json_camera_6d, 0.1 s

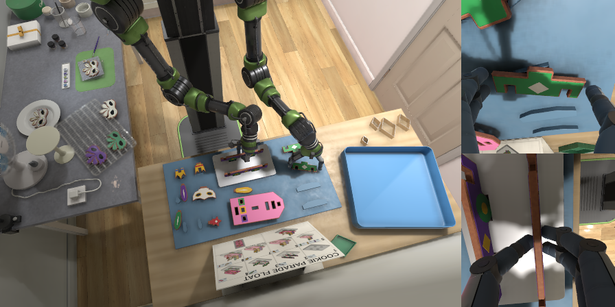R 53 4 1200, -18 38 91, -25 -91 33, 6, tips 0 -12 146, 12 11 146, -12 11 147. L 339 55 1207, -3 63 78, 99 14 -7, 121, tips 0 70 145, 12 -69 147, -12 -68 147. Base. Camera 1172, -1 -39 -92
{"right": {"position": [0.053, 0.004, 1.200], "rotation": [-0.951, 0.168, -0.261, -0.253, -0.908, 0.334], "gripper": 0.006, "thumb": [0.000, -0.012, 0.146], "index": [0.012, 0.011, 0.146], "middle": [-0.012, 0.011, 0.147]}, "left": {"position": [0.339, 0.055, 1.207], "rotation": [0.153, -0.767, 0.624, 0.988, 0.137, -0.075], "gripper": 0.121, "thumb": [0.000, 0.070, 0.145], "index": [0.012, -0.069, 0.147], "middle": [-0.012, -0.068, 0.147]}, "base": [0.000, 0.000, 0.000]}

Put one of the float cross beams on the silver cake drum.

{"right": {"position": [0.053, 0.004, 1.202], "rotation": [-0.950, 0.166, -0.263, -0.253, -0.906, 0.341], "gripper": 0.000, "thumb": [0.000, -0.007, 0.144], "index": [0.012, 0.008, 0.145], "middle": [-0.012, 0.006, 0.145]}, "left": {"position": [0.338, 0.060, 1.212], "rotation": [0.146, -0.767, 0.624, 0.989, 0.131, -0.071], "gripper": 0.121, "thumb": [0.000, 0.069, 0.145], "index": [0.012, -0.069, 0.147], "middle": [-0.012, -0.068, 0.147]}, "base": [0.000, 0.000, 0.000]}
